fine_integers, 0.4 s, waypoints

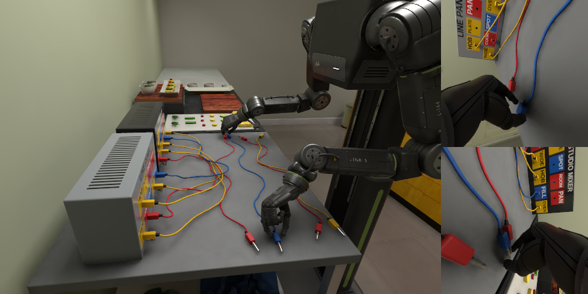R 378 -341 14, 14 -56 -82, 97 24 0, 8, tips 13 24 104, 13 54 105, 5 36 62, -8 34 55, -18 33 50. L 346 315 20, 1 57 -82, -100 2 0, 11, tips 13 -23 105, 13 -56 106, 6 -36 62, -8 -34 56, -18 -33 50. Base. Camera 542 731 460, -11 -89 -44, -99 11 2
37758,-34128,1393,16104,20546,-5111,820,1268,2450,10433,1301,5425,10532,542,3634,6248,-833,3383,5533,-1814,3285,4992,34586,31469,2009,-18557,18926,5836,1086,1285,-2270,10461,1259,-5632,10562,560,-3600,6225,-818,-3363,5556,-1798,-3254,5029,0,0,0

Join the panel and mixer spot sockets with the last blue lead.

37256,-30221,1341,16106,20560,-5106,809,1263,2443,10435,1285,5389,10535,539,3629,6251,-839,3395,5512,-1794,3287,4998,34571,31465,1464,-18558,18927,5824,1113,1273,-2282,10460,1248,-5654,10559,556,-3608,6243,-822,-3405,5523,-1780,-3247,5030,10,3,0
